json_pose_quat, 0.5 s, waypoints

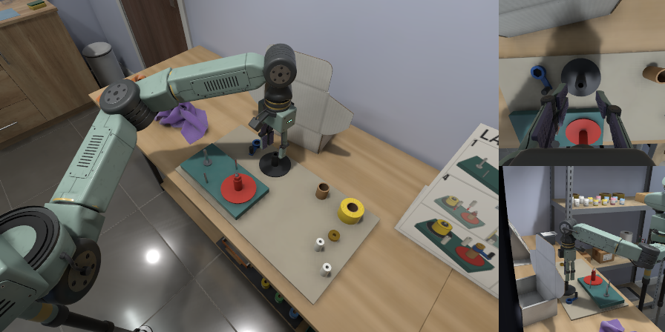R 752 -157 98, -1 0 -100, -27 -96 0, 48. Base. Camera 302 -387 629, 51 37 -77, 54 -84 -4
{"arm": {"position": [0.752, -0.157, 0.098], "rotation": [0.000, 0.991, -0.136, -0.006], "gripper": 0.048}, "base": [0.000, 0.000, 0.000]}

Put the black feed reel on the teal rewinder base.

{"arm": {"position": [0.762, -0.159, 0.089], "rotation": [0.000, 0.991, -0.136, 0.001]}}
